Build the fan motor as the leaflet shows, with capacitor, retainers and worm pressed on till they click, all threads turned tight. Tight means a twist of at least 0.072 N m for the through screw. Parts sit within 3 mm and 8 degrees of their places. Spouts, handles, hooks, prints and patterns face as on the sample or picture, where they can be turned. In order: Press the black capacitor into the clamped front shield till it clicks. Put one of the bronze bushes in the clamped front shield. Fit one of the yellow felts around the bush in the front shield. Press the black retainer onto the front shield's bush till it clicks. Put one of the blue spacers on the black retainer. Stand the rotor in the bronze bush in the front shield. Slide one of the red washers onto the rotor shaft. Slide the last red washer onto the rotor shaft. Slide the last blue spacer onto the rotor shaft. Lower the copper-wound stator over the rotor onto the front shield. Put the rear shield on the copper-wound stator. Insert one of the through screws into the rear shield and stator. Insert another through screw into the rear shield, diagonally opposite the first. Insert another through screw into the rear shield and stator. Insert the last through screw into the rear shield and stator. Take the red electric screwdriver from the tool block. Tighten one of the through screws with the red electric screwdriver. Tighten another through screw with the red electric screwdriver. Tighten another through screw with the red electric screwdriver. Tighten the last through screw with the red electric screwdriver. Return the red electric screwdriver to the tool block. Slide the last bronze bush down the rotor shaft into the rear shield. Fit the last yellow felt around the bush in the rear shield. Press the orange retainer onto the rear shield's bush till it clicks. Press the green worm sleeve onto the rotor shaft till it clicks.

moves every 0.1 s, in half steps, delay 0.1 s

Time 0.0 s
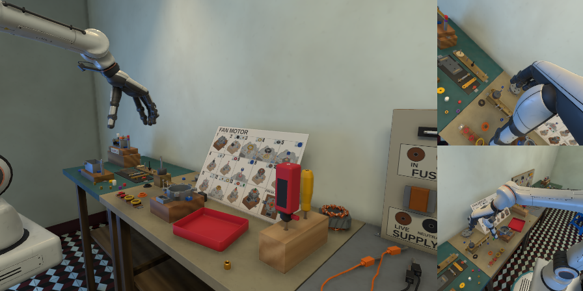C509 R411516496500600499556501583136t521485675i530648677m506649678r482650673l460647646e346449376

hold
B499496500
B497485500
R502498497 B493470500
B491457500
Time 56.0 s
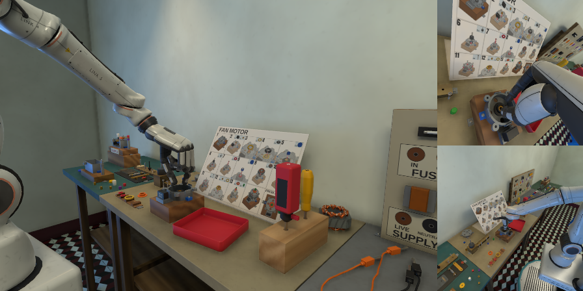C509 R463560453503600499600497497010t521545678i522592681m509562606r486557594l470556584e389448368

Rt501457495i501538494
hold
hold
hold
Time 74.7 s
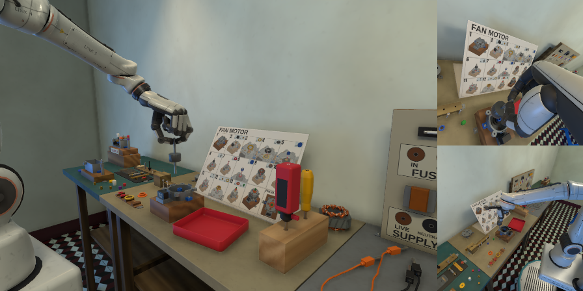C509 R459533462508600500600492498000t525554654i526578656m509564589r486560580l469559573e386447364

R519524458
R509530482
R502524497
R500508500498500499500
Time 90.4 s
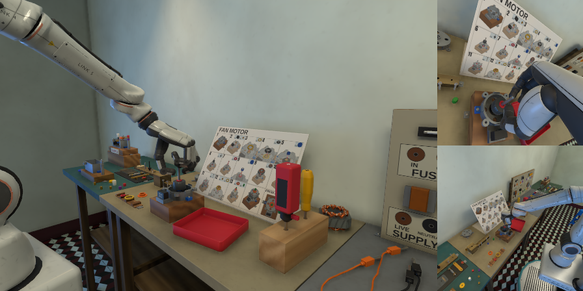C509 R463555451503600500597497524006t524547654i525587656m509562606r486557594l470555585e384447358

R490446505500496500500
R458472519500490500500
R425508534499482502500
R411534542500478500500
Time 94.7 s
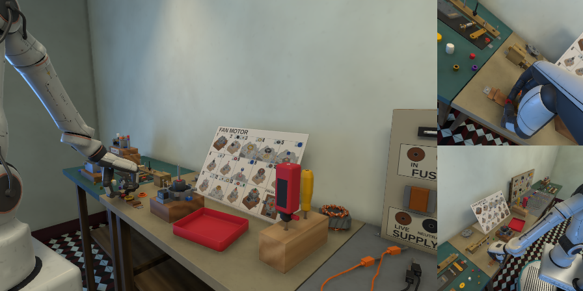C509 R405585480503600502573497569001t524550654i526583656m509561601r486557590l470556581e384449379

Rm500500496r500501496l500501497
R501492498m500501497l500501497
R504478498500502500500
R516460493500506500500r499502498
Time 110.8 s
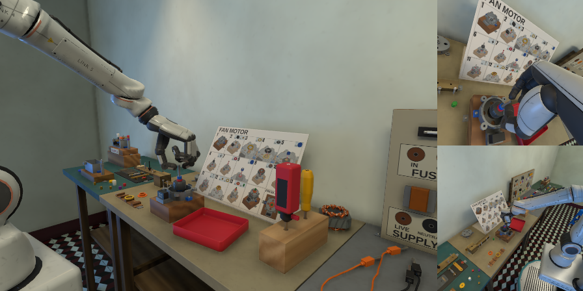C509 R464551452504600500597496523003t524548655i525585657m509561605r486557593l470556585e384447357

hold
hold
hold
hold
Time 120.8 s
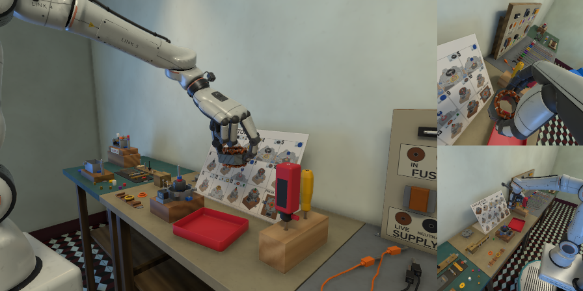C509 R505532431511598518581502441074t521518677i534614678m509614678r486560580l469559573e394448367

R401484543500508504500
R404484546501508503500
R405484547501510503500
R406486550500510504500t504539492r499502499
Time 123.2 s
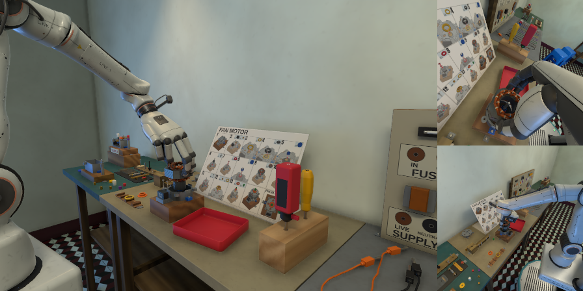C509 R463549453512598516569503427074t522518677i534614678m509614678r485561579l469559572e391449375

hold
R498496496
R499502494504502498500
R500506496
R499508497503500499500
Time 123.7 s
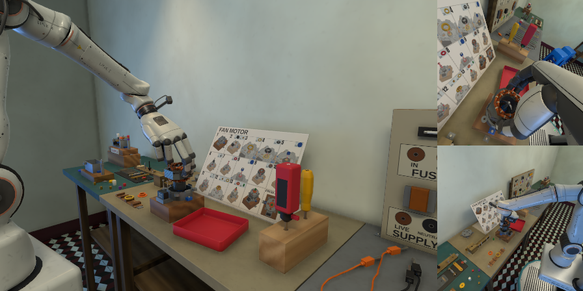C509 R463550453513598517568503427074t522518677i534614678m509614678r485561579l469559572e391449375

R499510497
R498512496
R499510497
R499510497
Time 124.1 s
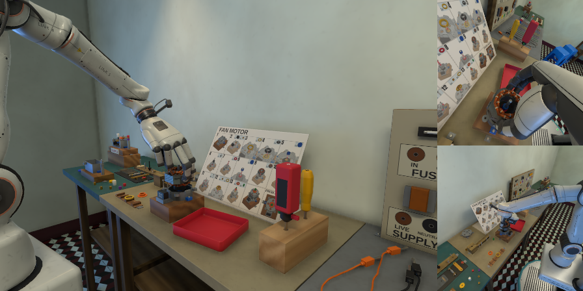C509 R463554453513598518568504427074t522518677i534614678m509614678r485561579l469559572e392449375

R499510497
R499510497
R499510497
R499510497
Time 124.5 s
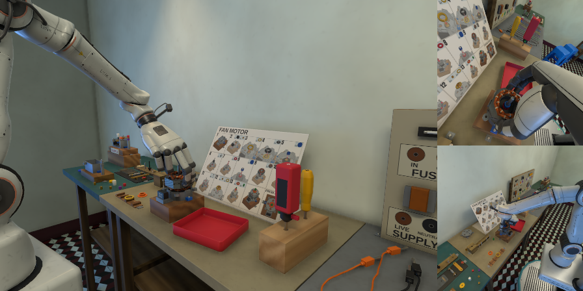C509 R463558453513597518568504427074t522518677i534614678m509614678r485561579l469559572e392449377

R499506497
R499502497
R499498497
hold
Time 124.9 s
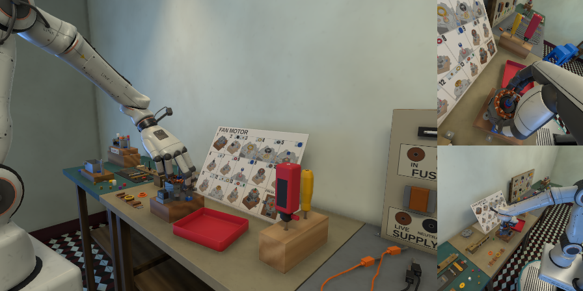C509 R463561453513598518568504427074t522518677i534614678m509614678r485561579l469559572e393450378

hold
R498498499t502520498i499490499m499490498
Rt500499500i500499500m500499500
R499498497i500501500m500501500
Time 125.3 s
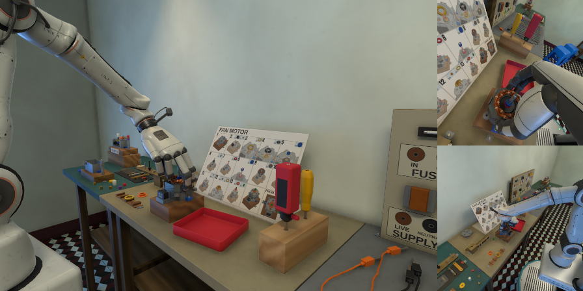C509 R463561453513598518568504427075t522518677i534614678m509614678r485561579l469559572e393450378

Rt500499500i500501500m500501500
Rt500499500i500502500m500502500
Rt500498500i500503500m500503500
Rt500493500i500508500m500508500r500498505l501498503
Rt500495500i500506500m500506500l500498504
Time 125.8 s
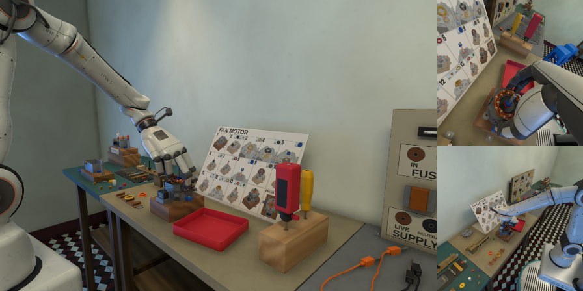C509 R463561453513597518568504427082t522514677i534617678m509618678r485561579l469559573e393450378

Rt500497500i500503500m500503500r500497510l501497508
Rr500499506l501499504
Rt500501500r500500505
Rr500500503l501500502
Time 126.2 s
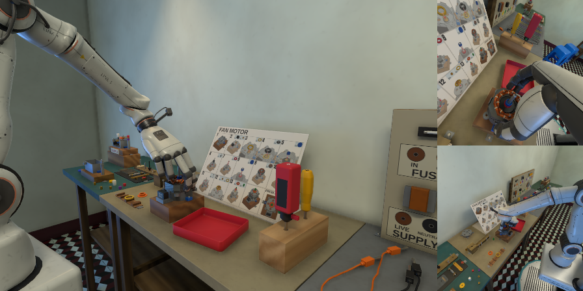C509 R463561453513597518568504427091t522510677i534622678m509623678r486558589l469556580e393450378

Rr500500503
Rr500500503l500500502
Rr500499502l500500503
R500482500r500499502
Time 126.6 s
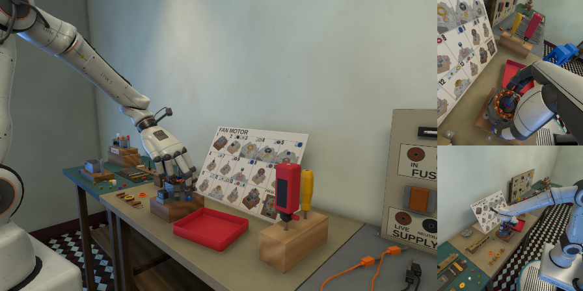C509 R463561453513597518568504427090t522510677i534622678m509622678r486558592l469556582e393450378

R500456500
R501430498l501499501
R499416497
R501412498
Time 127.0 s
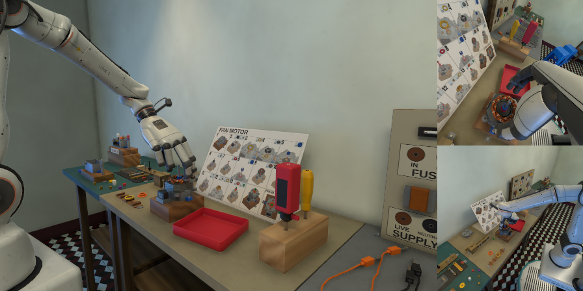C509 R463550453513597518568504427090t522510677i534622678m509622678r486557594l469556584e391449375

R501424498
R501448498
R498476499
hold
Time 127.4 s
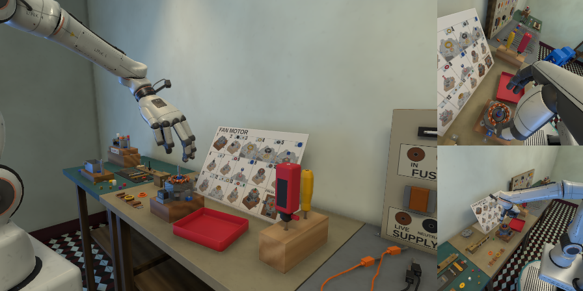C509 R463536453513597518568504427090t522510677i534622678m509622678r486557594l470555585e389448370

R501502498
hold
B501505500
B504516500
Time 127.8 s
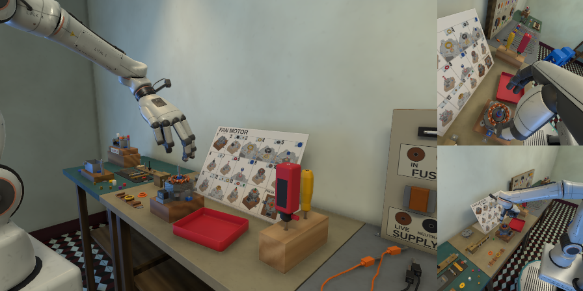C509 R463536453513597518568504427090t522510677i534622678m509622678r486557594l470555585e389448370

B507531500
B510543500
B511550499
B510547499
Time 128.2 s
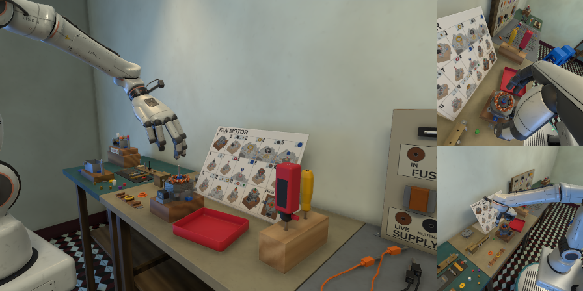C509 R452536464513597518568505427090t522510677i534622678m509622678r486557594l470555585e381448379

B508538500
R502498497 B505523500
hold
hold
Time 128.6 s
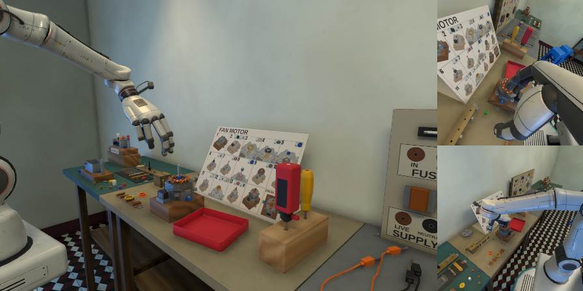C509 R442536475514598517568503427090t522510677i534622678m509622678r486557594l470555585e369448392

hold
hold
hold
hold
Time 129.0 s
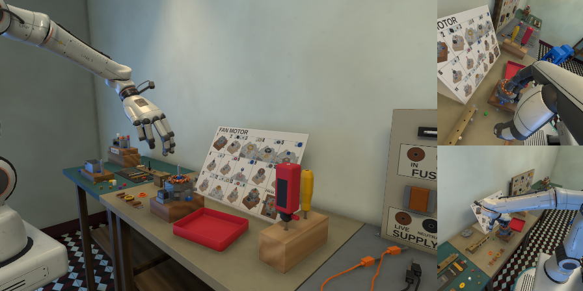C509 R443536474513597518568504427090t522510677i534622678m509622678r486557594l470555585e369448391

hold
R490506524500498500500t500498500i500502500m500502500
R479514553497496501500t500497500i500503500m500503500
R472520577497494501500
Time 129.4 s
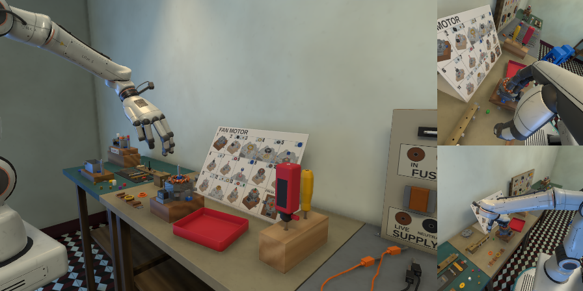C509 R441537478513598518569504427092t522510677i534623678m509623678r486557594l470555585e370448393

R470524587497494501500
R471528593497494501500
R476530596499492502500
R487530598500492500500
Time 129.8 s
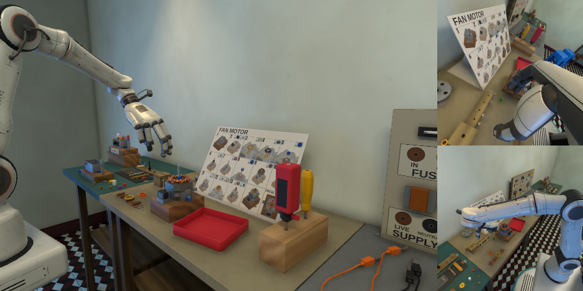C509 R435543497512598514572501430096t522508677i534625678m509625678r486557594l470555585e373452409

R500532599500492500500
R520536594499492502500
R540536583501492503500
R564534572502492501500
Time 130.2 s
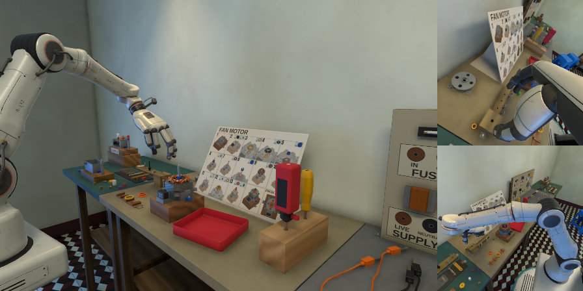C509 R437550519511599512575500434096t522508677i534625678m509625678r486557594l470555585e376462429

R580530556501492498500
R590530544500492500500
R597530533500492500500
R599526526501494498500
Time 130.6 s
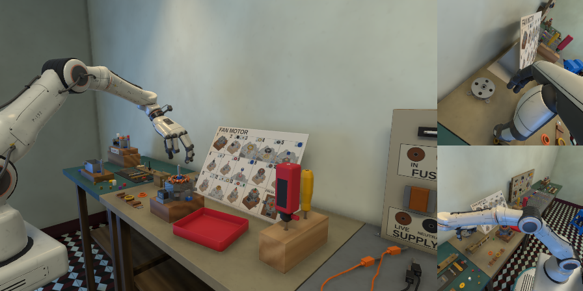C509 R454558531509599510579499438096t522508677i534625678m509625678r486557594l470555585e385476443

R600528521501494498500
R587532516501494498500
R573536512501494498500
R548538506501496498500
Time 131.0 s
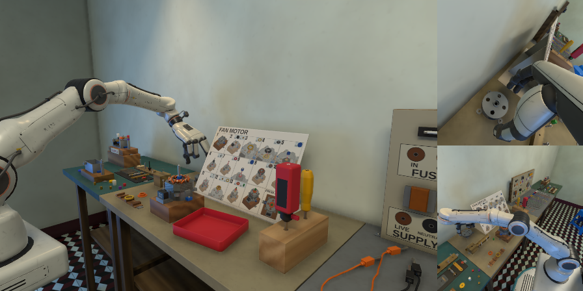C509 R473565536508599509581499442096t522508677i534625678m509625678r486557594l470555585e395490450

R522536502502496497500
R508520498502498497500
hold
R502496497
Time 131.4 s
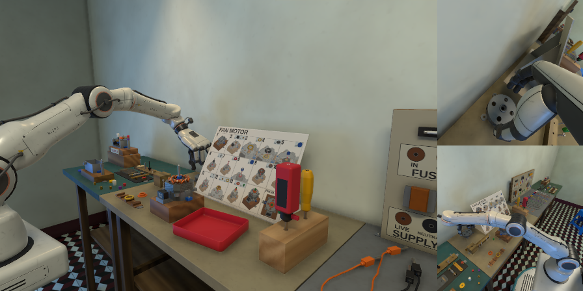C509 R477572536509599510582498443096t522508677i534625678m509625678r486557594l470555585e398495452

R501498498
R501502498
R501516498
R502532497
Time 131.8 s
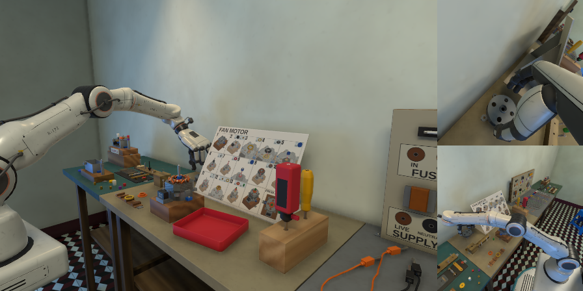C509 R478573536509599510582498443096t522508677i534625678m509625678r486557594l470555585e398495452

R500538496
R499532497
R498516499
hold
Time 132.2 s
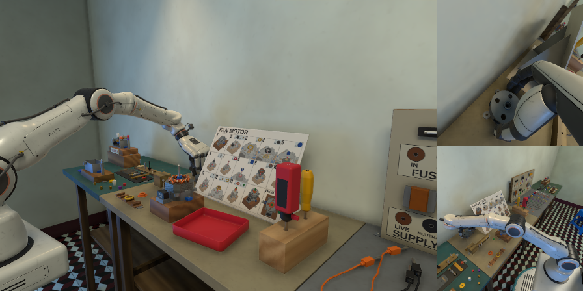C509 R478580536509599510582498443096t522508677i534625678m509625678r486557594l470555585e399497453

hold
hold
Rt500502500i500498500m500497500
Rt500505500i500496500m500495500
Rm500495500
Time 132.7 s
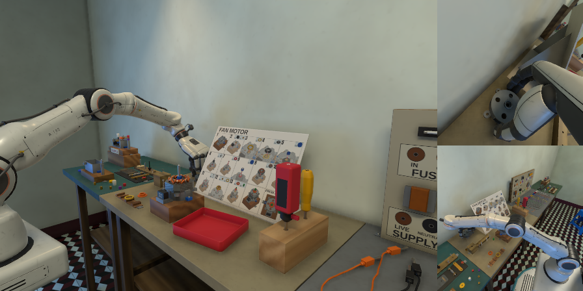C509 R478580536509599510582498443094t522508677i534624678m509624678r486557594l470555585e399497453

Rt500504500i500496500m500495500
Rt499504500i500496500m500495500
Ri500496500m500495500
Rt500504500i500496500m500495500
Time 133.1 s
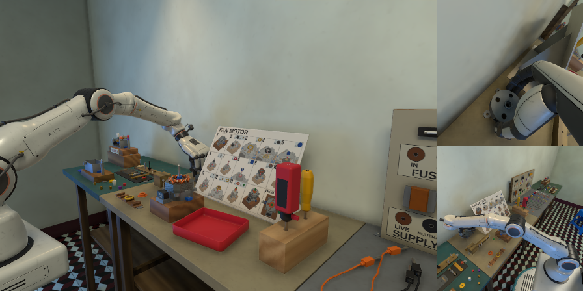C509 R478580536509599510582498443083t521513677i534619678m509617678r486557594l470555585e399497453

Rt500499500i500495500m500499500
Ri500495500
Rt500501500i500500499m500499500
Rt500507500i499500500m500497500r500500498l501501499
Rt501511500i499498500m500495499r500500496l501501496
Rt501512500i500496500m500495499r500500496
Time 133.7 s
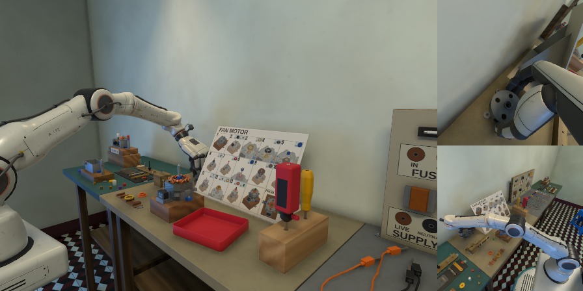C509 R478580536509599510582498443080t521514677i534616678m509616678r486557593l470556584e399497453

Ri500495499m500494498r500500496l501501496
Rt500510499m500494499r500500496l501501496
Ri499495500r500501496
Rr500501496l500501497
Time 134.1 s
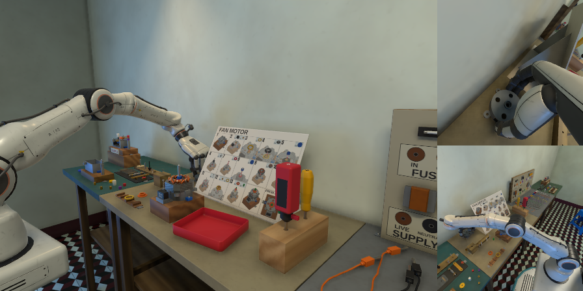C509 R478580536509599510582498443079t522515677i534615678m509615678r486557587l470557578e399497453

R499494497r500501496l500501497
R499482497
R493466496r500501496l500501497
R477450488500502500500
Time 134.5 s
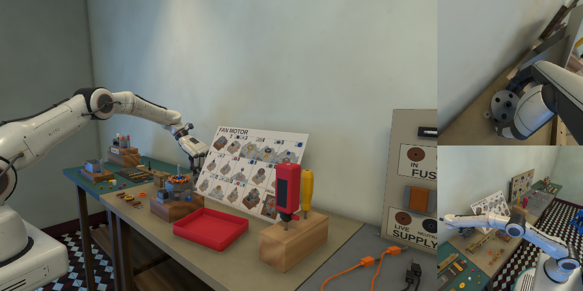C509 R478578536509599510582498443079t521515677i534615678m509615678r486558583l470558575e398497452

R454442479500504500500
R432446473500504500500r499502498l500501499
R414454464500506500500
R406462459
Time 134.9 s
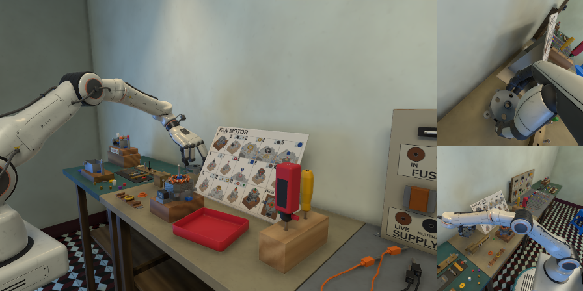C509 R466567532510599510581498441079t521515677i534615678m509615678r486560580l469560573e393485448

R403468455499504502500
R407472452496506502500
R409470449496506502500
R412468444499504502500
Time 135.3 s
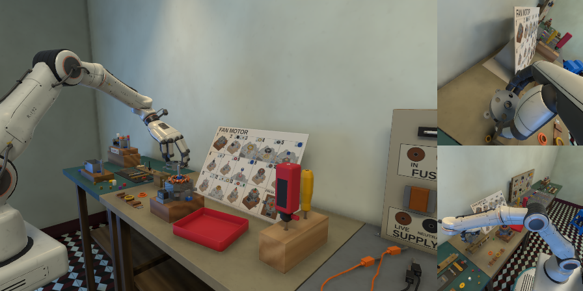C509 R445560522510599510579498438079t521515677i534615678m509615678r486560580l469560573e382471438

R418466435499504502500
R431462425496506502500
R448458417496506502500
R475456407498506503500
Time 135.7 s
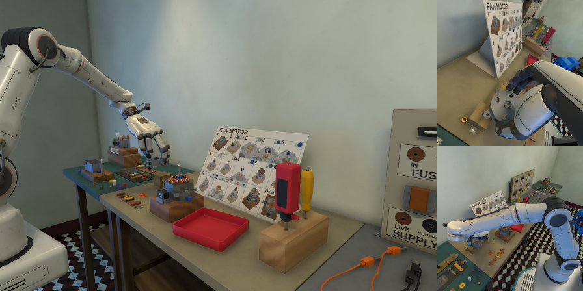C509 R429553508511599510577498436079t521515677i534615678m509615678r486560580l469560573e374460425

R500458404
R525460405497506501500
R544462405497506501500
R557466411497506501500
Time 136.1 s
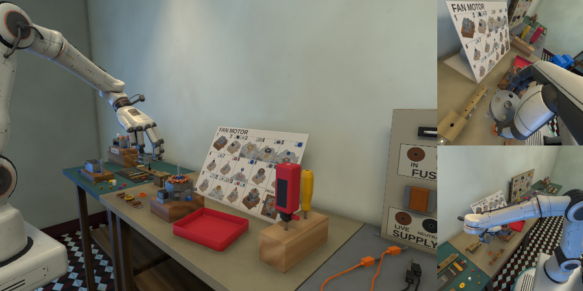C509 R430544488511599510574498433079t521515677i534615678m509615678r486560580l469560573e371451407

R566468416497506501500
R571470422497506501500
R576474425498506499500
R580478427498506499500
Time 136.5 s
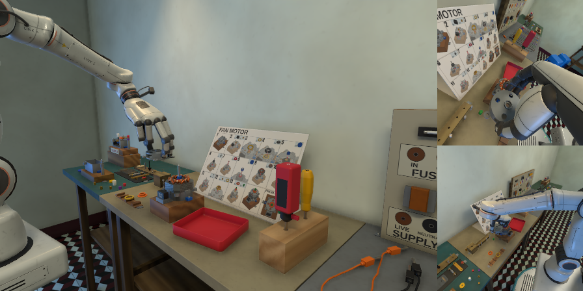C509 R444538470510599509572499431079t521515677i534615678m509615678r486560580l469560573e370448394

R576486429
R569504437497504498500
R556522450498506496500
R535532470
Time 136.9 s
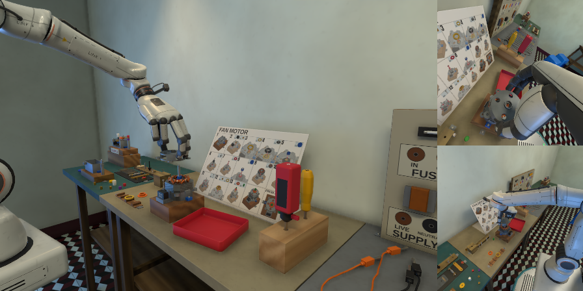C509 R459537456509599509570500429079t521515677i534615678m509615678r486560580l469560573e370448389

R516536486
R505524496
R501512498
hold
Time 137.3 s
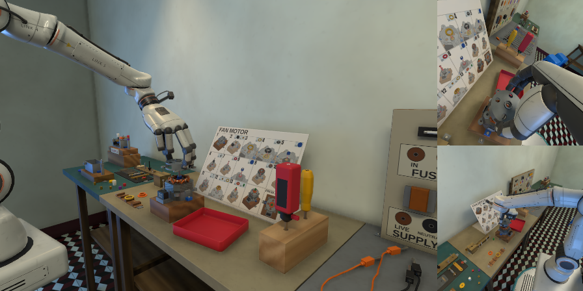C509 R463544453511599508569498428079t521515677i534615678m509615678r486560580l469560573e371448390

hold
hold
R501502498501502498500
R502506497505502496500
R500508496
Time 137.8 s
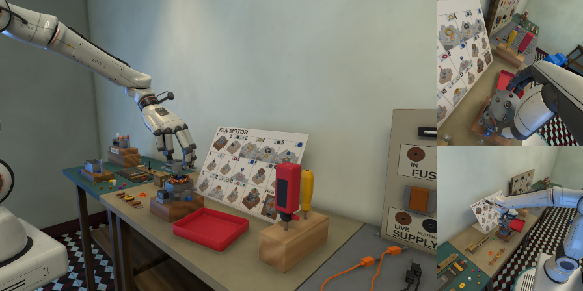C509 R463544453512599508569498427079t521515677i534615678m509615678r486560580l469560573e372448390

R499510497
R498522499
R500534500
R499532497
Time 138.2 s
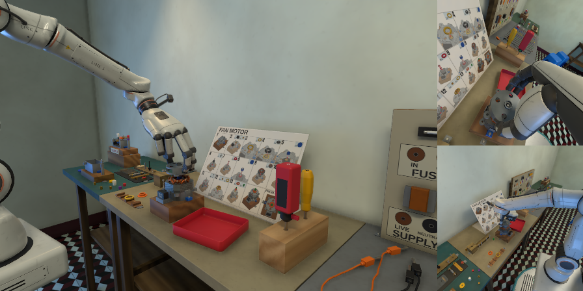C509 R463547453513599510568498427079t521515677i534615678m509615678r486560580l469560573e372448390

R499524497
R499514497
R500508500
R500504500
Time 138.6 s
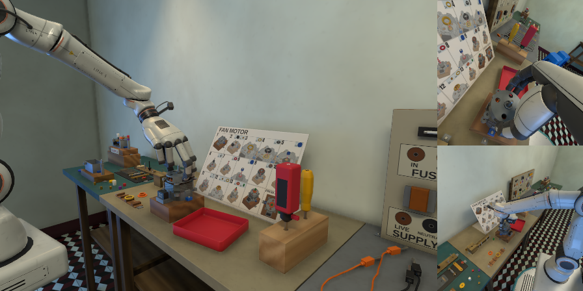C509 R463554453513599510568498427079t521515677i534615678m509615678r486560580l469560573e373448392

hold
hold
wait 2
R498498496
hold
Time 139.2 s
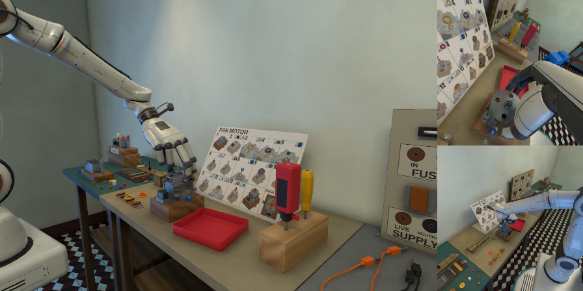C509 R463554453513599510568498427079t521515677i534615678m509615678r486560580l469560573e373448392

R498500499
hold
hold
hold
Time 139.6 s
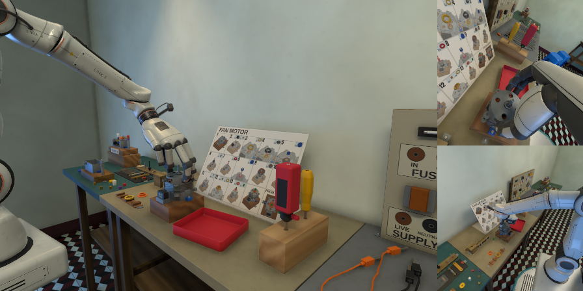C509 R463555453513599510568498427079t521515677i534615678m509615678r486560580l469560573e373448392

Rt500505500i500498500m500497500
Rt499500500i500499500m500499500
Rt500499500i500501500m500501500
Rt500499500i500502500m500502500
Rt500498500i500503500m500503500
Rt500497500i500503500m500503500
Rt500495500i500506500m500506500r500500504l501497503
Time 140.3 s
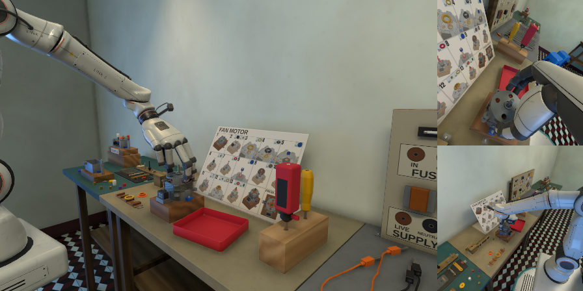C509 R463554453513599510568498427083t521512677i534617678m509617678r486560580l469560573e373448392

Rt501498500r500498505l500498504
Rr500496506l501497508
Rr500498508l501499504
Rr500500506l501500502
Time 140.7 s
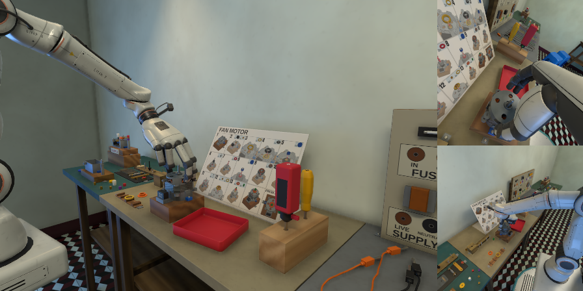C509 R463554453513599510568498427092t521509677i534623678m509623678r486558585l469557577e373448392

Rr500501505l500500502
Rr500500503
Rr500500503l500500502
Rl501500502
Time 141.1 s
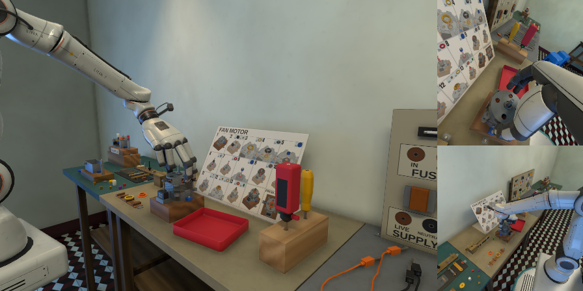C509 R463554453513599510568498427092t522509677i534623678m509623678r486557592l469556581e373448392

R501486498l501500502
R501460498
R498442499l500499502
R498438499
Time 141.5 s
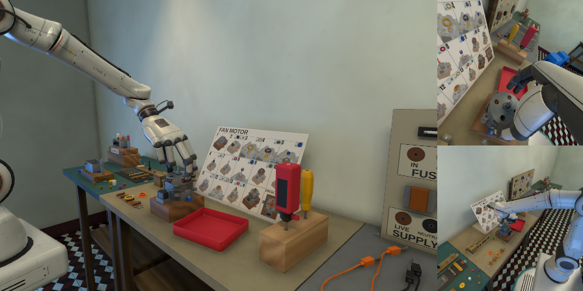C509 R463551453513599510568498427092t522509677i534623678m509623678r486558594l470556583e372448391

R500452500l501499501
R501476498
hold
hold
